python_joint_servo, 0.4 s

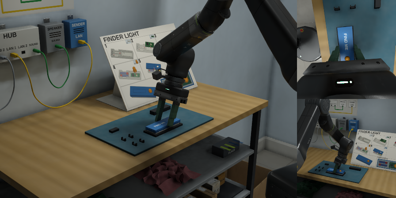R joints -15 55 70 24 58 -106, 608 165 37, -10 33 -94, 96 29 0, 44. Torso joints 452. Camera -533 878 602, 82 -47 -34, -50 -87 0
arm.servo_j([-0.259, 0.963, 1.227, 0.427, 1.005, -1.842])
arm.gripper.move(0.044)
torso.move(0.452)

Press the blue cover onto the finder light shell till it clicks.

arm.servo_j([-0.262, 0.980, 1.229, 0.431, 0.989, -1.847])
arm.gripper.move(0.035)
